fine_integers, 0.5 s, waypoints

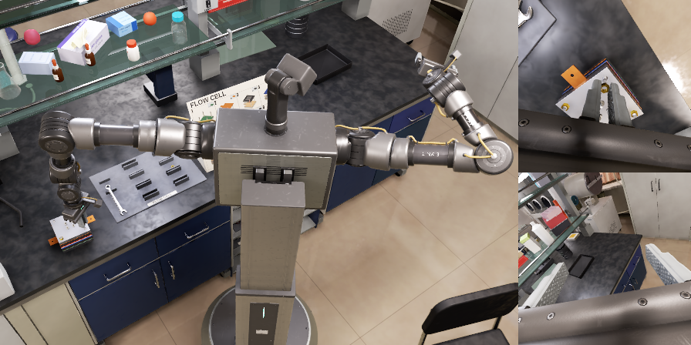R 404 -540 644, 93 -22 -29, -28 -94 -18, 110. L 58 682 112, 0 0 -100, -95 31 0, 11. Base. Camera -1045 56 1710, 65 -1 -76, 3 -100 3
40414,-54044,64366,24444,-5202,18539,11000,5752,68223,11200,-18489,25372,16,1145,0,0,0

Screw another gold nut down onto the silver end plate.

40416,-54037,64368,24443,-5204,18540,11000,5719,68111,9936,-21066,23290,19,885,-9,-3,-4
